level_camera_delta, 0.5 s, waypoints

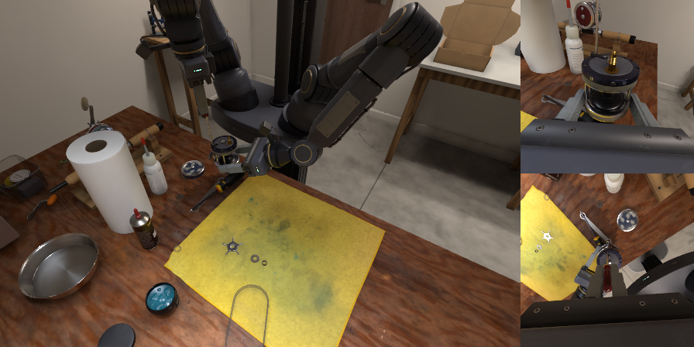R -135 350 597, 8 100 -2, -37 5 93, 11. L -89 521 606, -91 34 25, 27 0 96, 69. Base. Camera 594, 0 69 73, 100 0 0

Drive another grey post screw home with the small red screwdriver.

R503499497490367503489 L500499500500500500490 B500500500
